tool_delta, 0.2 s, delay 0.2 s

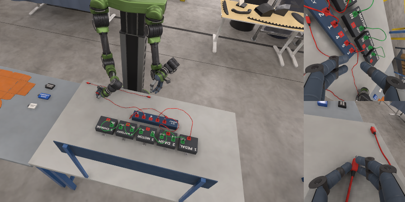R -372 1183 1015, -68 60 42, 30 -30 91, 8, tips 0 -14 146, 12 11 147, -12 12 148. L 89 941 856, -36 81 -46, -66 -57 -49, 23, tips 0 20 145, 12 -19 146, -12 -20 147. Base. Camera 1203, 6 78 63, 100 -8 0

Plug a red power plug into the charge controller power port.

R500500500500500500492t500510495i500491497m500490496 L500500500500500500501t500499500i500500500m500500500 B500500500
